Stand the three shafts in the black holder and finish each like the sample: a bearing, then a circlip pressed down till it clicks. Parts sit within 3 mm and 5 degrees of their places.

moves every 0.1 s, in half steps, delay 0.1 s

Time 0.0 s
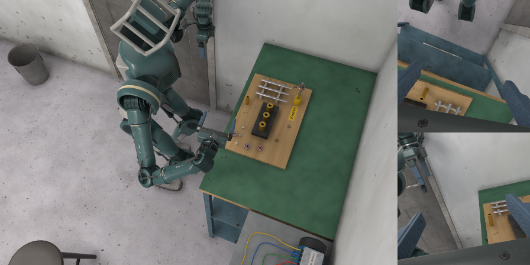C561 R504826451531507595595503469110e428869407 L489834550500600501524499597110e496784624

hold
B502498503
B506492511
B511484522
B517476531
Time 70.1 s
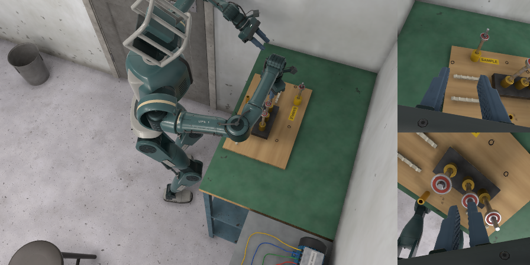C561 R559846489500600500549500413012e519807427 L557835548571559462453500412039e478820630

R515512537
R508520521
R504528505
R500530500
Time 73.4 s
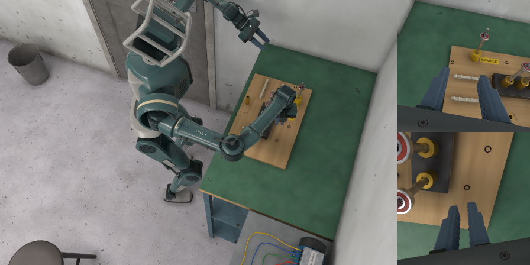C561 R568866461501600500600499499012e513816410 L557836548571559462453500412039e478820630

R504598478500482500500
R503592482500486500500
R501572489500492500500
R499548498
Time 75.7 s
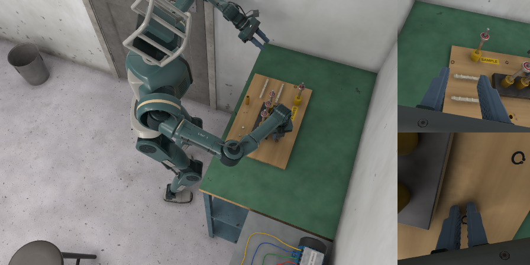C561 R568897461501600500599499512009e512831412 L557836548571559462453500412039e478820630

R503504458
R501504454
R501504454
R503504451
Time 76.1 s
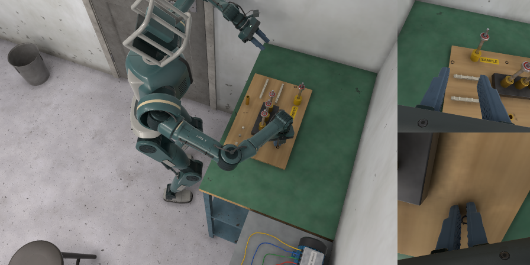C561 R569897452500600500599499512009e510831407 L557836548571559462453500412039e478820630

R501504454
R501504454
R501504454
R504504455500494500500
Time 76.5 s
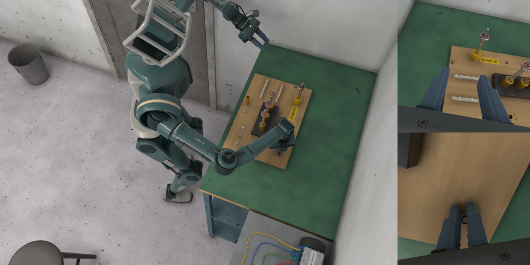C561 R569897442500600500599500512009e507830402 L557836548571559462453500412039e478820630

R505504459500486500500
R506504463500478500500
R506504469500472500500
R507504473500474500500
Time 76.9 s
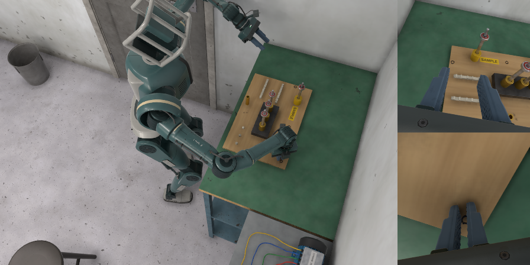C561 R570897434501600500597499524009e505830399 L557836548571559462453500412039e478820630

R506504477500480500500
R505504482500486500500
R503504487
hold
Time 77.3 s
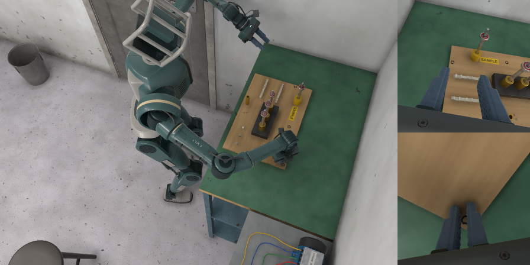C561 R571896430500600501593499537009e504829398 L557836548571559462453500412039e478820630

hold
hold
R501504498
R502502493
R504502493
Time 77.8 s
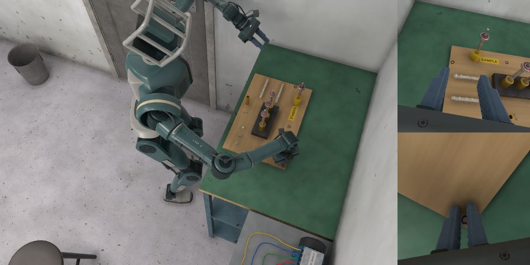C561 R572896429500600500593500537009e504829398 L557836548571559462453500412039e478820630

R504502493
R504502493
R502502493
R501502496
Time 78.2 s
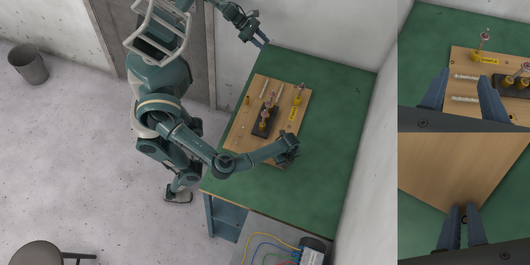C561 R572896427500600500593500537009e504829398 L557836548571559462453500412039e478820630

hold
hold
R499500504500500500510
hold
R499494504
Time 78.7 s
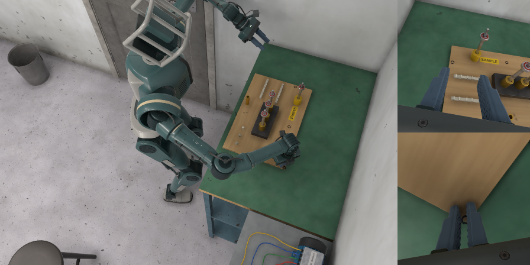C561 R572896427500600500593500537013e504829397 L557836548571559462453500412039e478820630

R500488500
R504488491
R507494481
R510500476
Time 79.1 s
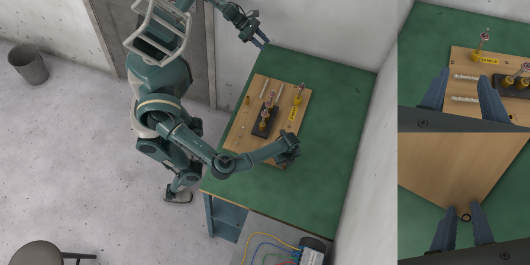C561 R572895427500600500593500537019e504829397 L557836548571559462453500412039e478820630

R512502476
R509504481
R505508488
R501512496
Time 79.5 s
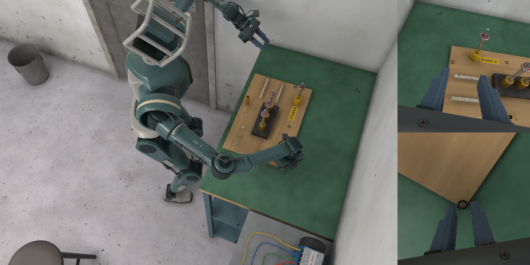C561 R574895422500600501593500537019e504829397 L557836548571559462453500412039e478820630

R500512500
R500508500
hold
hold
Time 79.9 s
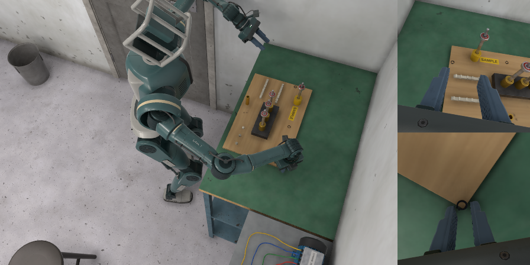C561 R575897421500600501593500537019e504829398 L557836548571559462453500412039e478820630

hold
R500500500500500500497
R500500500500500500496
hold
R500500500500500500497
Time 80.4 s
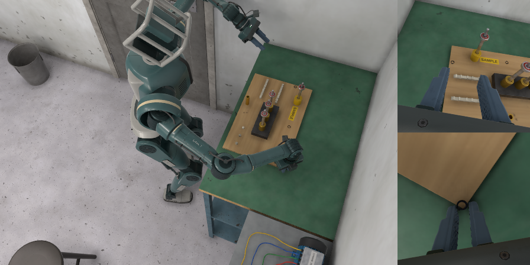C561 R575897421500600500593500537015e504829398 L557836548571559462453500412039e478820630

hold
hold
R500488500
R501468502
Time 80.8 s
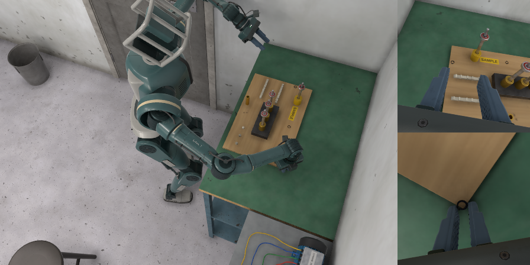C561 R575897421500600500593500537014e504829398 L557836548571559462453500412039e478820630

R495450512
R486438531
R476434548
R470434563
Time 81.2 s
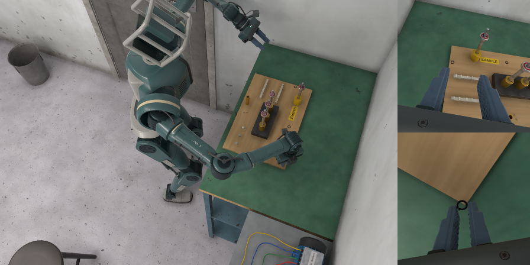C561 R573886426500600501593499537014e504826396 L557836548571559462453500412039e478820630

R467436568
R469436567e508472506
R469436567e508468508
R469436567
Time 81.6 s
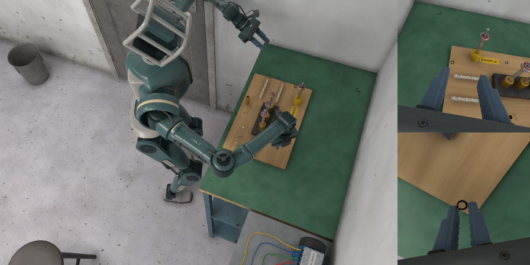C561 R566872440501600500593499537014e504820396 L557835548571559462453500412039e478820630

R467438568
R469436567
R469438567
R472442562
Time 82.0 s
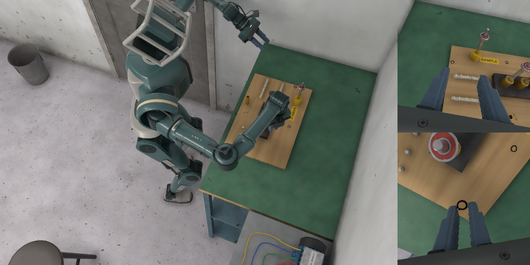C561 R559858455501600501593499537014e507814399 L557836548571559462453500412039e477819630

R475452551
R482464538
R490480522
R496492509500498500500
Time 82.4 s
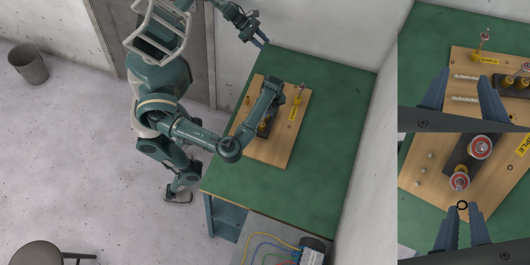C561 R554849465500600501593499537014e511809405 L557836548571559462453500412039e477819630

hold
hold
R496502509
R493504521
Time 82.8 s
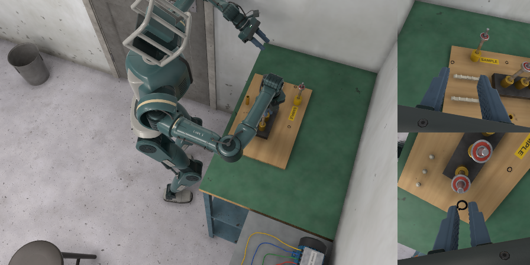C561 R554848466501600500593499537014e511809405 L557836548571559462453500412039e477819630

R493506521
R497506511
R499506502
R500508500
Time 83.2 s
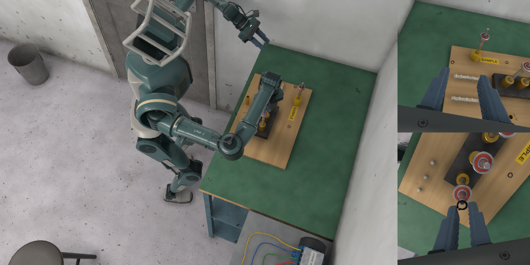C561 R553849469500600501593499538014e512809407 L557836548571559462453500412039e477819630

R500506500
hold
hold
R500502500
R500506500
